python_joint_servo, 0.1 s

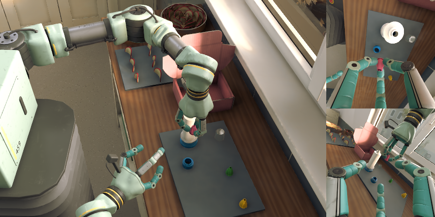R joints 13 27 -35 133 -154 42 -102, 435 18 933, 57 82 -6, 82 -57 0, 76, tips 0 -46 147, 39 23 147, -40 23 147. L joints 91 26 -86 85 -129 117 77, 554 126 933, 0 0 -100, 55 84 0, 15, tips 0 14 146, 14 -8 146, -14 -8 146. Torso joints 313. Base. Camera 474 -612 1839, -1 67 -74, 100 2 1
right.servo_j([0.232, 0.467, -0.616, 2.324, -2.695, 0.739, -1.778])
right.gripper.move(0.076)
right.move_thumb(0.000, -0.046, 0.147)
right.move_index(0.039, 0.023, 0.147)
right.move_middle(-0.040, 0.023, 0.147)
left.servo_j([1.592, 0.452, -1.493, 1.486, -2.245, 2.034, 1.347])
left.gripper.move(0.015)
left.move_thumb(0.000, 0.014, 0.146)
left.move_index(0.014, -0.008, 0.146)
left.move_middle(-0.014, -0.008, 0.146)
torso.move(0.313)
base.move(0.000, 0.000, 0.000)

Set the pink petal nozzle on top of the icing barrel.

right.servo_j([0.232, 0.467, -0.616, 2.324, -2.696, 0.740, -1.778])
right.move_thumb(0.000, -0.047, 0.147)
right.move_index(0.040, 0.023, 0.147)
left.servo_j([1.644, 0.590, -1.489, 1.540, -2.229, 2.088, 1.378])
left.gripper.move(0.000)
left.move_thumb(0.000, 0.006, 0.142)
left.move_index(0.004, -0.002, 0.140)
left.move_middle(-0.003, -0.001, 0.140)
